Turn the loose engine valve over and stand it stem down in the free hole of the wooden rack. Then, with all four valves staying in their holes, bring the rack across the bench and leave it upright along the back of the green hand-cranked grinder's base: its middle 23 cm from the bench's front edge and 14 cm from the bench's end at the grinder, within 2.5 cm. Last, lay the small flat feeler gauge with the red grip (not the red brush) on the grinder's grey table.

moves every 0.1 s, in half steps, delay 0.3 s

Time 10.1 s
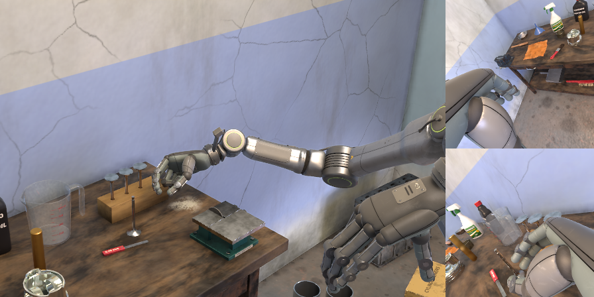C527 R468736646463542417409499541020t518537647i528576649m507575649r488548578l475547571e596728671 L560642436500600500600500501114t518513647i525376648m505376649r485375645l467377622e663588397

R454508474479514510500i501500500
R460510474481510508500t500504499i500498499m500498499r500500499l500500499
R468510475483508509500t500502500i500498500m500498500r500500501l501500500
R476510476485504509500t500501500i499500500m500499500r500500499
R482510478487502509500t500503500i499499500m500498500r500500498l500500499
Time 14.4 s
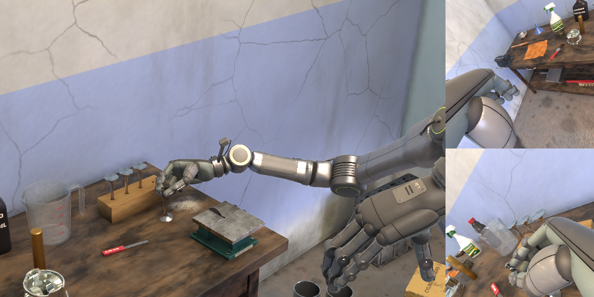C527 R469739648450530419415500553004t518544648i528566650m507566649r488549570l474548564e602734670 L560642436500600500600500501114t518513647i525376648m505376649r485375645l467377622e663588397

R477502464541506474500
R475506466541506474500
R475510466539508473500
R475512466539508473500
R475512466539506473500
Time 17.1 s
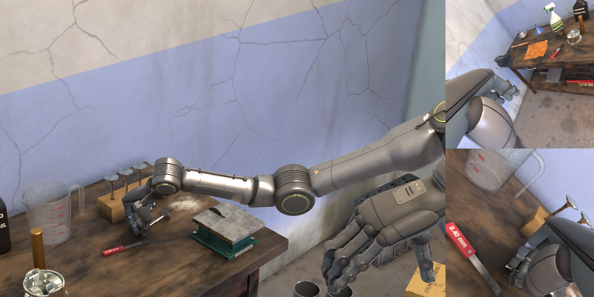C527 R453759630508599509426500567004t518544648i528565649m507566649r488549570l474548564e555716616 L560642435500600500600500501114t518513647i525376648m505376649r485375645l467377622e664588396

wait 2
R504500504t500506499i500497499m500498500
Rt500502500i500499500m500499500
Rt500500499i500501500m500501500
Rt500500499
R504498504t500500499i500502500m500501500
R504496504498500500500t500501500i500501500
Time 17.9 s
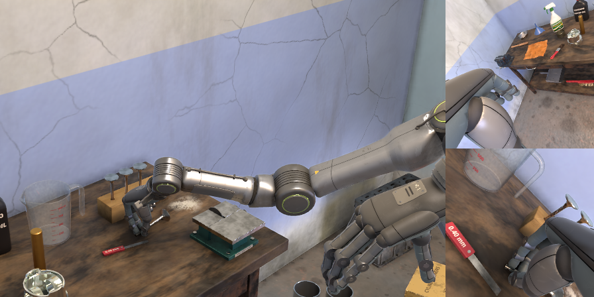C527 R453759631508599509426500567005t518543649i528565649m507566649r488549570l474548564e555716617 L560642435500600500600500501114t518513647i525376648m505376649r485375645l467377622e663588396

R503482506t500499500i500502500m500502500
R505468507498498498500t500495500i500506500m500505500
R509450511497486492500t500492500i500510500m500508500r500498503l500500502
R515440517493472483500t500493500i500510500m500508500r500499505l500500503
R518444526488454475500i500506500r500499505l500500504
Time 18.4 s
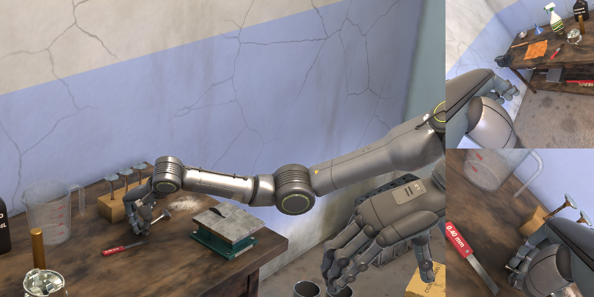C527 R454759631508599508426500567008t518542648i528567649m507569649r488549570l474548564e555716617 L560642435500600500600500501114t518513647i525376648m505376649r485375645l467377622e663588396

R521454530487442469500r500500505l501500502
R525464532483432468500r500500503l501500502
R529470535482426472500r500500503l501500502
R533474537482422478500
R535478537481420484500l500499501
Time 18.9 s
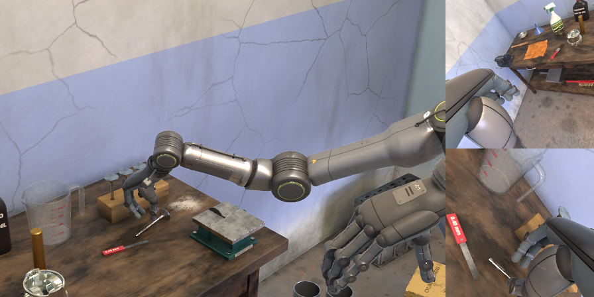C527 R457749635520598507412515546025t518534648i528578649m507577649r488548576l474548568e553711624 L560642435500600500600500501114t518513647i525376648m505376649r485375645l467377622e663588396

R535482537481420490500l500499501
R535488535480420496500
R533494533480420504500l501499501
R532498529479418510500
R530502525480420516500
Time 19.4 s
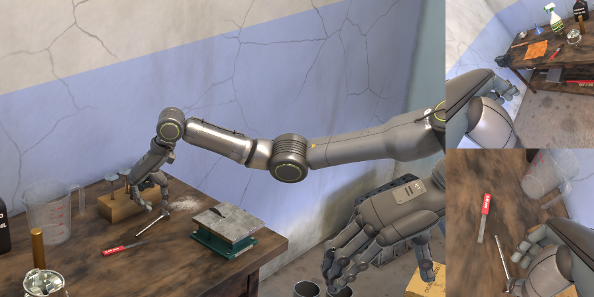C527 R463744642529595510405530492026t518534648i528578649m507577649r488548579l474547570e554704637 L560642435500600500600500501114t518513647i525376648m505376649r485375645l467377622e663588396

R526502520480424520500
R519504514484438521500
R513504509486452517500
R508504505493472511500
hold
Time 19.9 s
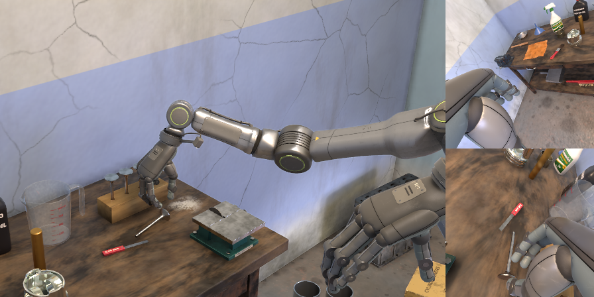C527 R468744647515598511423519439026t518534648i528578649m507577649r488548579l475546571e558703649 L560642436500600500600500501114t518513647i525376648m505376649r485375645l467377622e663588396

hold
hold
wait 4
R504496498
hold
hold
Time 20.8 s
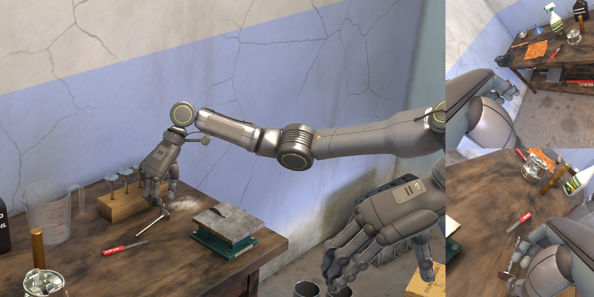C527 R468745648508599508433511427026t518534648i528578649m507577649r488548579l475546571e560703653 L560642436500600500600500501114t518513647i525376648m505376649r485375645l467377622e663588396

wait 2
R502506500500496500500t500501500
R500514502498494500500t500505499i500498499m500498499r500500499l500500499
R498526502498492500500t500501500i500499500m500499500r500501500l500501500
R498534504498492502500i500501500
R500536502500492502500t500503499i500499500m500499500r500500499l501500500
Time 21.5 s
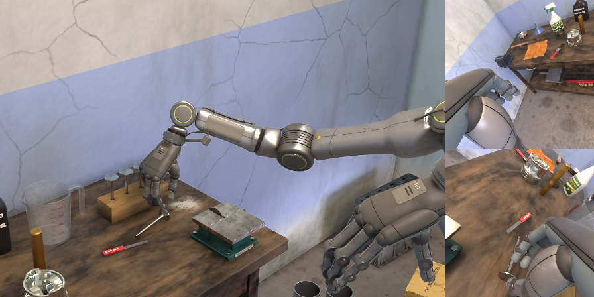C527 R469745648508599508433511426026t518534648i528578649m507577649r488548579l475546571e560703653 L560642436500600500600500501114t518513647i525376648m505376649r485375645l467377622e663588396

R502534502t500500501i500500501m500499500r500499500
R504526500t501500500i500501500
R502518500t500503499i500499499m500498499r500500499l500500499
R502508500t500501500i500499500m500501500r500501500l500500501
Rt500504500i500497500m500499500r500501499l500500499
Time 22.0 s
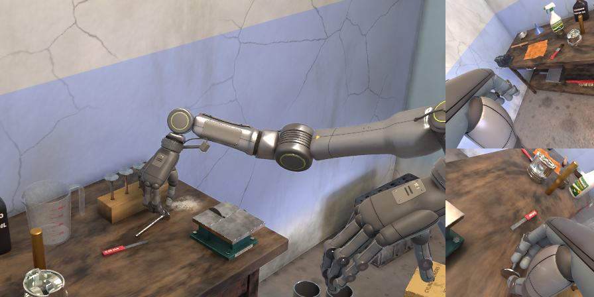C527 R468752648507599508437510423021t518538647i528576649m507576649r488548578l475547570e559703651 L560642436500600500600500501114t518513647i525376648m505376649r485375645l467377622e663588396

Rt500506499i499496500m500497500r500501497l500501498
Rt501509498i499495499m500496499l501500497
Rt500496501i500501501m500501501r500500502l500500502
Ri501502501m500502501r500500502l500500502
Rr500500502l500500502
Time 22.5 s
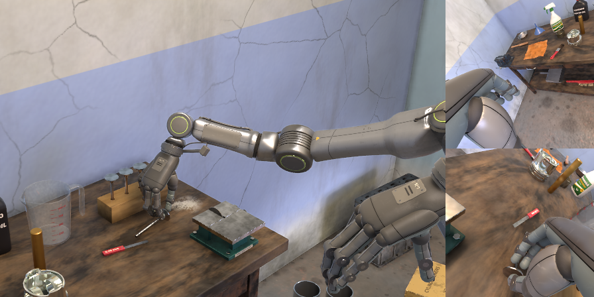C527 R468754648507599508438510423015t518541647i528574649m507574649r488548577l475547569e559703650 L560642436500600500600500501114t518513647i525376648m505376649r485375645l467377622e663588396

Rt499502500i500497500m500497500r500500501
Rt500506500i500494500m500495500
Ri500494500m500495500
Rt500505500i500494500m500495500
Rt500505500i500494500m500495500
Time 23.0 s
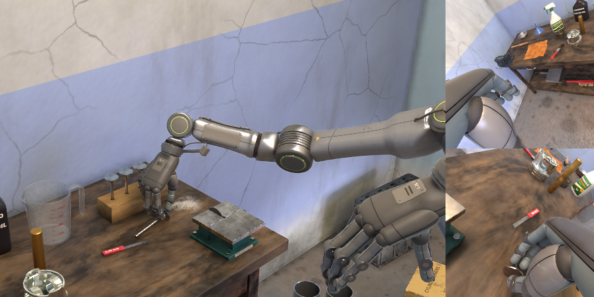C527 R468754648507599508438510423018t518538648i528574650m507574649r488548578l475547570e559703650 L560642436500600500600500501114t518513647i525376648m505376649r485375645l467377622e663588396

Rt500505500i500494500m500495500
Rt500501500i500498500m500499500
Rt500505498i499497498m500498498r500500499
Rt501509497i499496498m500497498r500500496l500500497
Rt501512496i499495498m500496498l501500497
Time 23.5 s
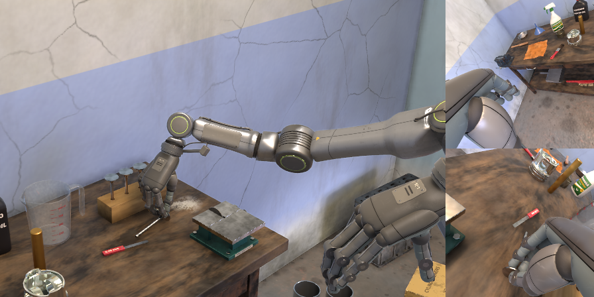C527 R468754648507599508438510423003t518545649i529565650m507566650r488548579l475547571e559703650 L560642436500600500600500501114t518513647i525376648m505376649r485375645l467377622e663588396

Rt501511496r500500496l501501497
Rt501511496i498494498m500495498r500500497l501501497
Rr500500497
Rr500500497l500501497
Rr500501497l500501497
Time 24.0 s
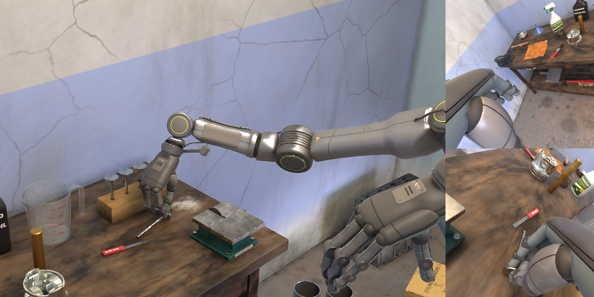C527 R468754648507599508437510423001t518547648i529564650m507566649r488548575l475547568e559703650 L560642436500600500600500501114t518513647i525376648m505376649r485375645l467377622e663588396

hold
R504494500r500501497l500501497
R504480500500502500500
R504458502500504498500r499501498
R501426506496510496500
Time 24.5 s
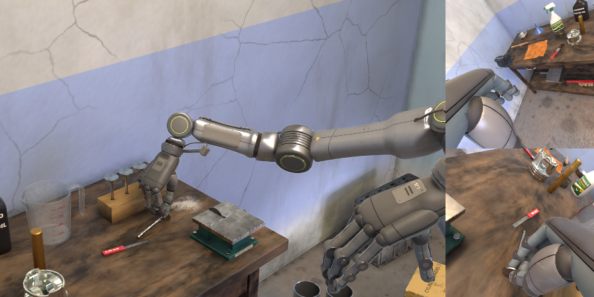C527 R468754648506599508437510423001t518546648i528564649m508566649r489549570l475549563e559703650 L560642436500600500600500501114t518513647i525376648m505376649r485375645l467377622e663588396

R501402512493520491500r499502499
R499396516485532487500t501508497i499495498r500502499
R498404518480544480500t501507498m499496498
R496418522474554478500t501508498
R496430522472558475500t501509497m499495498
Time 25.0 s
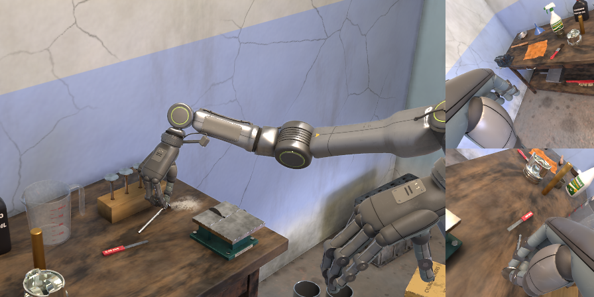C527 R468745649509599506434510426000t518547648i528564650m508566649r488550567l474550561e559700652 L560642436500600500600500501114t518513647i525376648m505376649r485375645l467377622e663588396

R498438526472562475500t501511497i499494498
R498444524470562475500
R500448526470560473500
R499448528470560473500
R499452528470560473500t501508497i499494498
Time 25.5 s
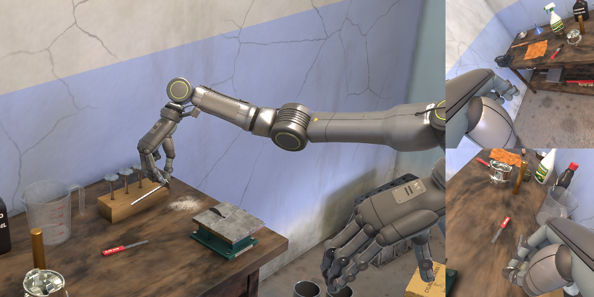C527 R467729652522596484414512451000t518547648i528564649m507566649r488551567l474550561e556688656 L560642436500600500600500501114t518513647i525376648m505376649r485375645l467377622e663588396

R501454530470560473500t501507497i499495498m500496498
R501458530470560473500t501508497
R503460530470558473500t501510497i498494498m500495498
R503464530468558473500t501511497
R503466530468558473500
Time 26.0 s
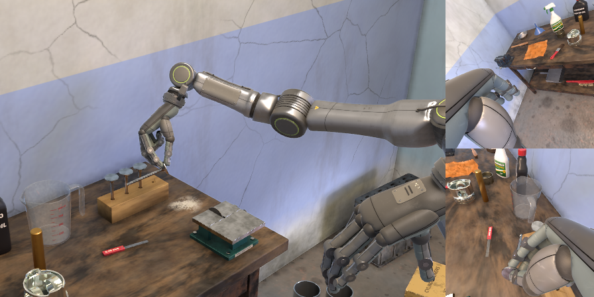C527 R467719656526585454404523487000t518547648i529564650m507566649r488551567l474550561e556680659 L560642436500600500600500501114t518513647i525376648m505376649r485375645l467377622e663588396

R503470530468558473500
R503470530468558473500
R505474529468556473500
R507476531466556471500
R507480529466556471500
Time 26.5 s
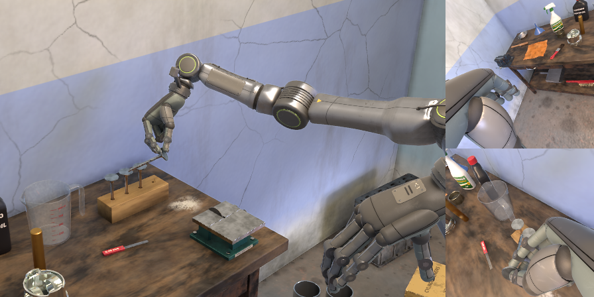C527 R466711662517567428411542519000t518547648i528564650m507565649r488551567l474550561e558676664 L560642436500600500600500501114t518513647i525376648m505376649r485375645l467377622e663588396

R505482529464556471500t501508497i499494498m500496498
R506484527464556471500t501509497m500495498
R508488527464556471500t501508497m500496498
R508488525464554471500t501508498i499495498
R508492525464554471500t500507498i499496498
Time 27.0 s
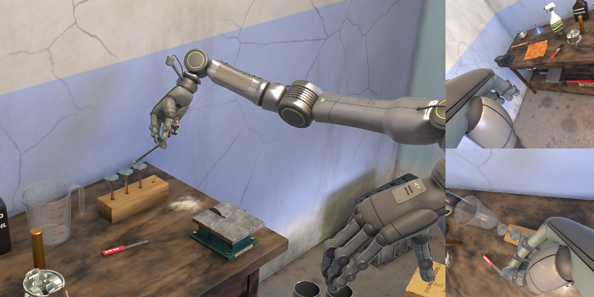C527 R465706667496547412434565538000t518547648i528564650m507565649r488551567l474550561e562678669 L560642436500600500600500501114t518513647i525376648m505376649r485375645l467377622e663588396

R508492523464554471500
R508496521464554471500
R508498521462552471500
R508500519462552471500
R506504519462552471500
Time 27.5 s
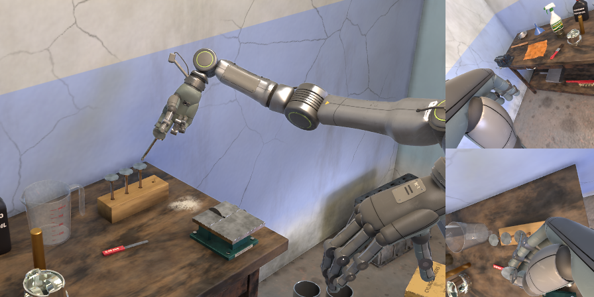C527 R464703672469528409465585539001t518546648i529564649m508565649r488551567l474550561e568683675 L560642436500600500600500501114t518513647i525376648m505376649r485375645l467377622e663588396

R507504517462552471500
R507510517462550471500
R507516517462548471500
R504536522470538477500t501509497
R502554524477528484500t501510497i499495499m499495498
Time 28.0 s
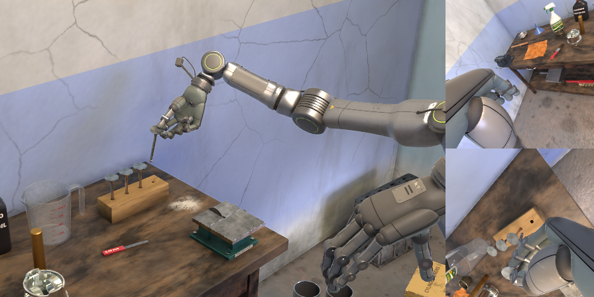C527 R464703677441516421496597522001t518546648i529564649m508565649r488551567l474550561e574688679 L560642436500600500600500501114t518513647i525376648m505376649r485375645l467377622e663588396

R500564522t501511496i499494498m499495497
R501556516494508495500t501507498i499495499m499496498
R501538508
hold
hold
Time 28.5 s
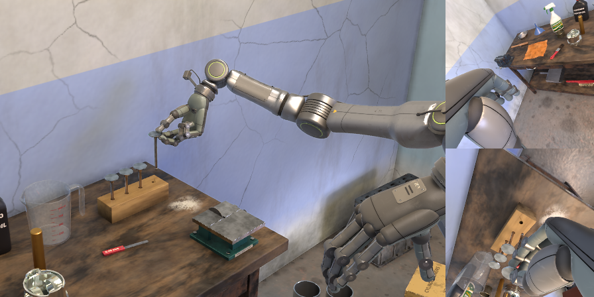C527 R463711682425511435514599501000t518547648i529564650m507565649r488551567l474550561e577692680 L560642436500600500600500501114t518513647i525376648m505376649r485375645l467377622e663588396

hold
hold
hold
hold
hold
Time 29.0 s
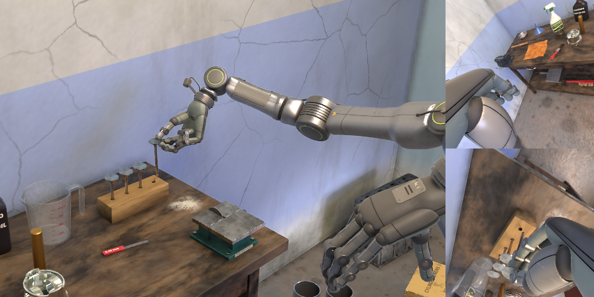C527 R463716684424512436515599500001t518546648i529564650m507565649r488551567l474550561e577693679 L560642436500600500600500501114t518513647i525376648m505376649r485375645l467377622e663588396

R502496496
R502494496
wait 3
R504500498500500502500
R504506500500500504500
R504512502501500508500
R502518504501500510500
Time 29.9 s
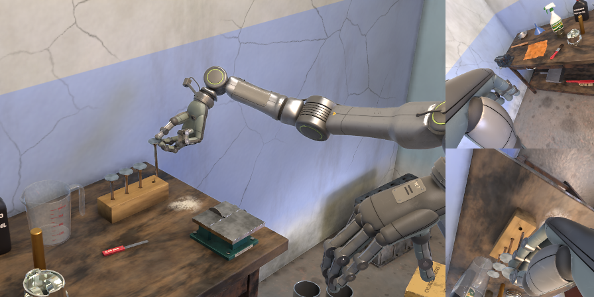C527 R463716683424512436515599501001t518546648i529564650m507565649r488551567l474550561e577693679 L560642436500600500600500501114t518513647i525376648m505376649r485375645l467377622e663588396

R502518502
R502514502499500508500
hold
Rm500497499
hold
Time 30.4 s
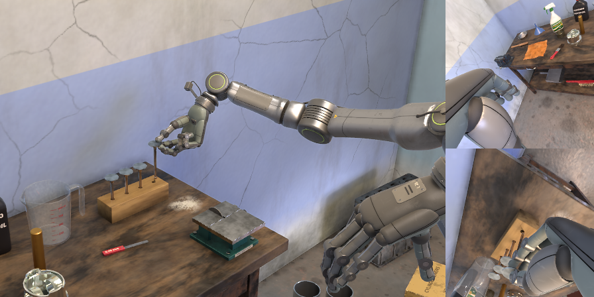C527 R463719684424508436510599501001t518546648i529564650m507565649r488551567l474550561e578695680 L560642436500600500600500501114t518513647i525376648m505376649r485375645l467377622e663588396

hold
R502498496
R501502494
R499504494
R499506492
R499506492
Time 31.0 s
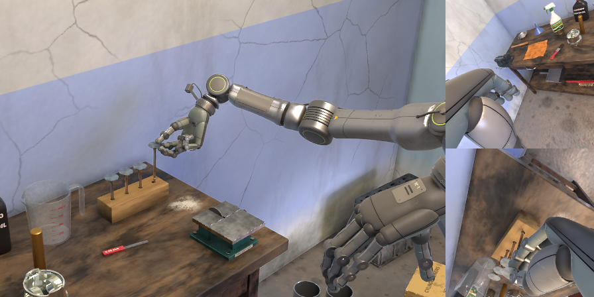C527 R463720684424507436508600501001t518546648i529564650m507565649r488551567l474550561e579696680 L560642436500600500600500501114t518513647i525376648m505376649r485375645l467377622e663588396

R501506492
R501504494
R502504496
hold
hold
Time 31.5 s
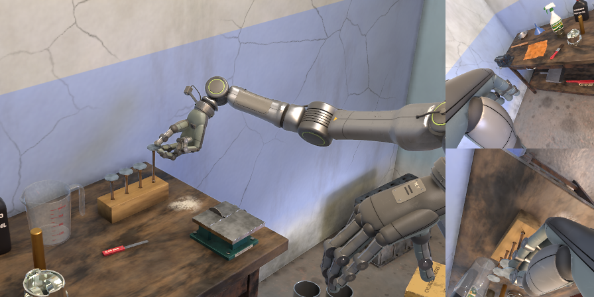C527 R462722683424507436508600501001t518546648i529564650m507565649r488551567l474550561e578697679 L560642436500600500600500501114t518513647i525376648m505376649r485375645l467377622e663588396

hold
hold
R502504498
R502514498
R502528498
R504538498
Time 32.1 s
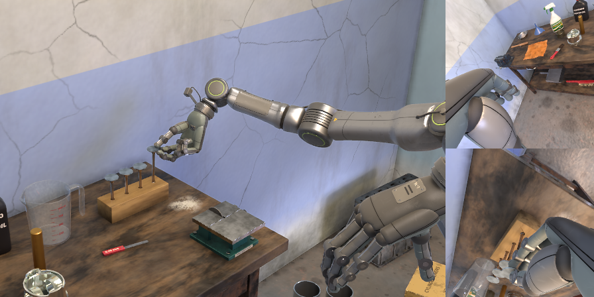C527 R462723683424507436508600501001t518546648i529564650m507565649r488551567l474550561e578698679 L560642436500600500600500501114t518513647i525376648m505376649r485375645l467377622e663588396

R504542498
R504538500
R504528500
R502516498
R502506498
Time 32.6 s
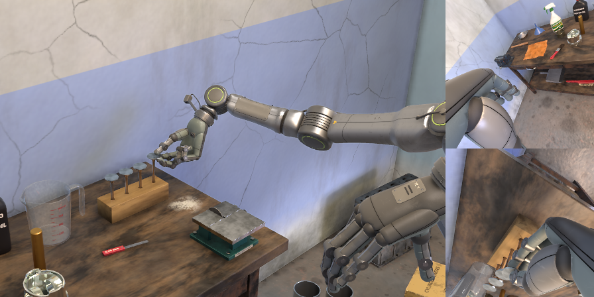C527 R462729683424507436508600500001t518546648i529564650m507565649r488551567l474550561e578700677 L560642436500600500600500501114t518513647i525376648m505376649r485375645l467377622e663588396

hold
R502498498502500500500
hold
hold
hold
R504498498t500504499i499498499m500499499
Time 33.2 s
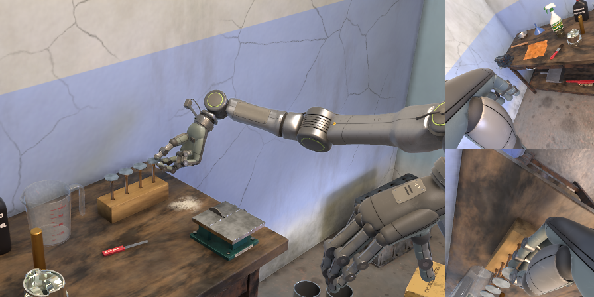C527 R462733683424507436508600501001t518546648i529564650m507565649r488551567l474550561e578701676 L560642436500600500600500501114t518513647i525376648m505376649r485375645l467377622e663588396

R506498501t500501500i500501500m500501500
Rt500499500
Ri500501500m500501500
Rt500499500i500501500m500501500
R506496503t500499500i500502500m500502500
R517496510t500495500i500505500m500505500r500500501
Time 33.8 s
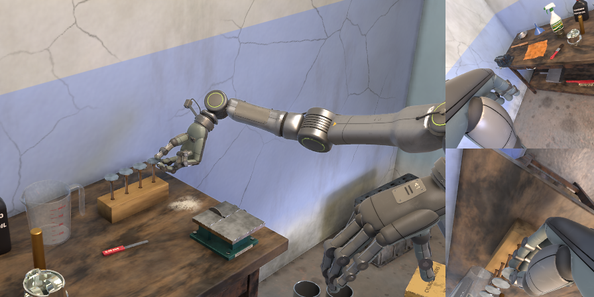C527 R462733683424507436508600501003t518545648i529565650m507566649r488551567l474550561e578701676 L560642436500600500600500501114t518513647i525376648m505376649r485375645l467377622e663588396

R528492519t500494500i500508500m500506500r500500504l501498503
R540478528508496501500t500496500i500506500m500504500r500497507l501498507
R542458528518490504500r500499504l500499504
R530442519538476505500r500497505l500499502
R514436499555462509500r500498504l500500502
R492436481571452510500r500498504
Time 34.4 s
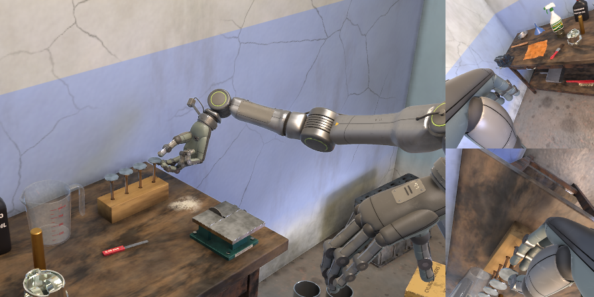C527 R465732686424508436508600502016t518539648i529572650m507573649r488550571l475548564e581702679 L560642436500600500600500501114t518513647i525376648m505376649r485375645l467377622e663588396

R477444466580446509500l500500502
R466452455584444507500r500500502l500500502
R459460446584442506500
R453468440584440504500l501500502
R446474435582438499500
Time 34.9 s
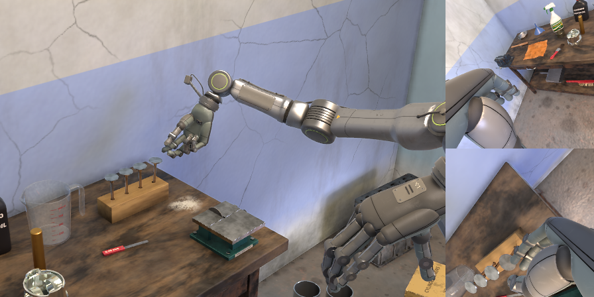C527 R468722686440530426498592539016t518539648i529573650m507573649r488547577l474547568e580696681 L560642436500600500600500501114t518513647i525376648m505376649r485375645l467377622e663588397

R442480435583440497500
R440488432585440496500l500499501
R439496436585440494500
R441504441585442490500
R444512451583444487500
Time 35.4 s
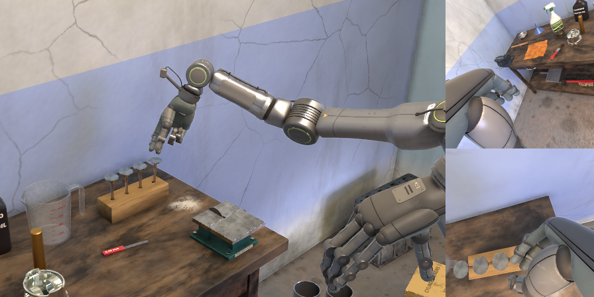C527 R460718675470570436470557577016t518539648i529573650m507573649r488547579l475547570e565691667 L560642436500600500600500501114t518513647i525376648m505376649r485375645l467377622e663588397

R449520461580450485500
R458524476566460486500
R467524487549472490500
R480516494529482495500
hold
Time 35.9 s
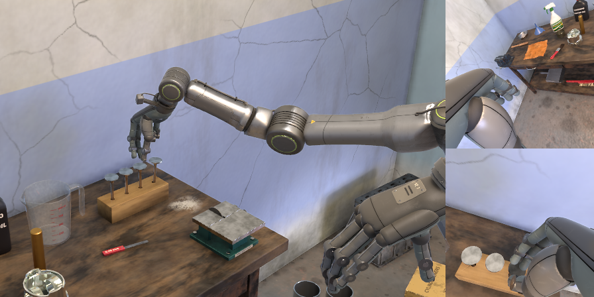C527 R449721667494597478440514579016t518539648i529573650m507573649r488547579l474546571e551688647 L560642436500600500600500501114t518513647i525376648m505376649r485375645l467377622e664588396

R500504500
R504500502502500500500
hold
hold
hold
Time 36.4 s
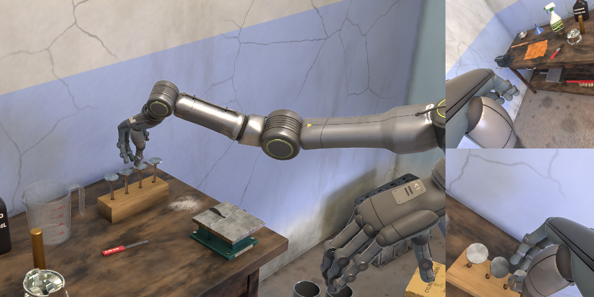C527 R444724666500600499430500571016t518539648i529573650m507573649r488547579l474546571e548687638 L560642436500600500600500501114t518513647i525376648m505376649r485375645l467377622e664588396

hold
R504498500
R504500502
hold
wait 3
Rt500499500i500502500
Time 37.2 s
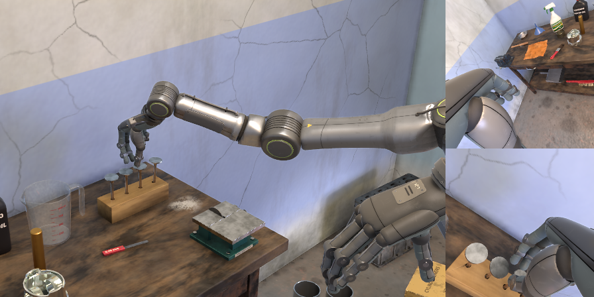C527 R445724666500600500430500572016t518539648i529573650m507573649r488547579l474546571e548687638 L560642436500600500600500501114t518513647i525376648m505376649r485375645l467377622e664588396

Rt500488502i500515503m500508502r500499505l501500501
Rt500470503i499532503m500520504r499503531l502497515
Rt500461500i499543499m499537502r496532559l499511544
Rt500462496i496532496m498538499r495570557l492548555
R504498500t500475496i497519496r497567532l489573535
Rt500487497m498516497r501545506l493559508
Rm499508498r501518498l499532492
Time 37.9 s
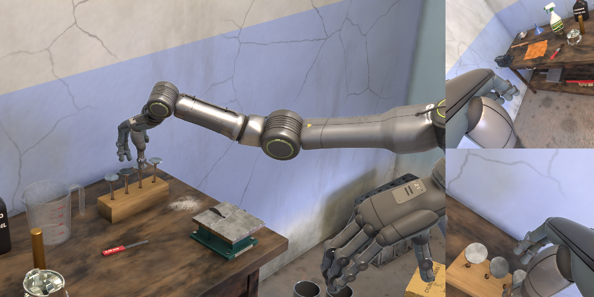C527 R445724666500600500430500572070t518512651i528605653m507594653r487551613l476543591e548687638 L560642436500600500600500501114t518513647i525376648m505376649r485375645l467377622e663588396

Rr501508499l501512494
hold
hold
hold
hold
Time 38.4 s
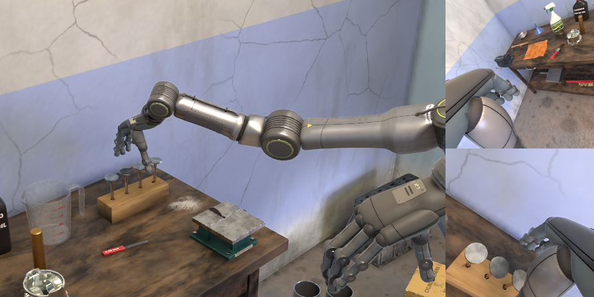C527 R445724666500600500430500572114t517487647i525624648m505624649r485624645l467619625e548687638 L560642436500600500600500501114t518513647i525376648m505376649r485375645l467377622e664588396

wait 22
R504508500t500507501i500496501m500498500r500499500l499497501
R504522500t500510501i500492501m500495500r500495500l500495503
R504544500t500512501i500490501m500491500r500492500l500495503
R502560500500502502500t500511500i500490500m500490500r500490500l500495502
R502570498t500506500i500491500m500489500r500489500l500496502
R502574498t500504500i500497500m500495500r500495500l500497501
R504574498t500502500i500497500m500495500r500495500
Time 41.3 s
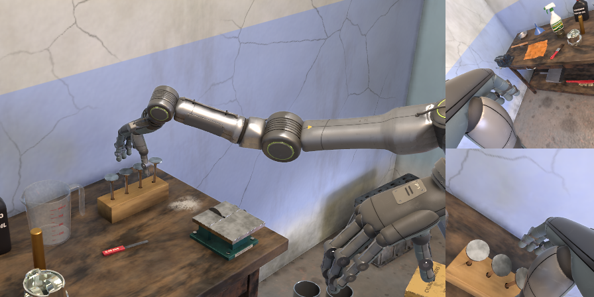C527 R445729666500600500430500572099t518498648i525614650m505617649r485618645l467614627e548688638 L560642436500600500600500501114t518513647i525376648m505376649r485375645l467377622e664588396

R504572500t500507500i500499500m500499500r500494500l500498501
R504562500t501518500i500493500m500497500
R504554500t500502500i500499500r500499500l500498501
R504540500t500498500m500499500r500499500
R504526498t499492500i500500499m500496500
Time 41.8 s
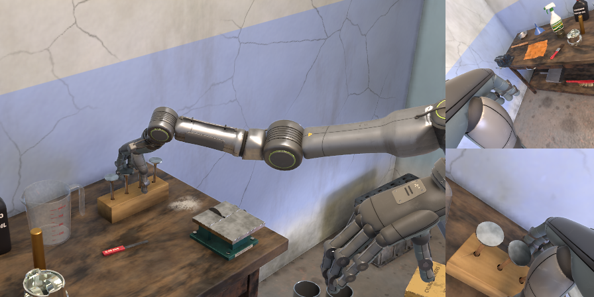C527 R444744666500600500431500572082t518507648i525607650m505609649r485607645l467608629e549694636 L560642436500600500600500501114t518513647i525376648m505376649r485375645l467377622e664588396

R504512500i500498500m500497500
hold
R506500501
hold
hold
